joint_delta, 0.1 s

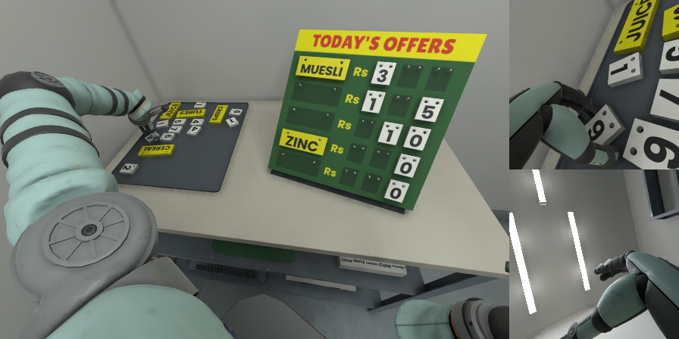R joints 10 11 -36 132 -134 -68 -128, 289 -112 315, 15 44 89, 5 -90 44, 81, tips 13 -10 103, 18 89 104, 3 90 105. L joints 82 102 -123 66 -106 44 -109, 335 792 16, -1 0 -100, -5 -100 0, 47, tips 12 -10 105, 18 -68 105, 4 -69 105. Torso joints 213. Base. Head 39 42. Camera 140 55 482, 46 47 -75, 62 -78 -10

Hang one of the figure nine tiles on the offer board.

Rt500500500i500500500m500500500 L500500500501500500501490t500495500i500505500m499505500 B500500500
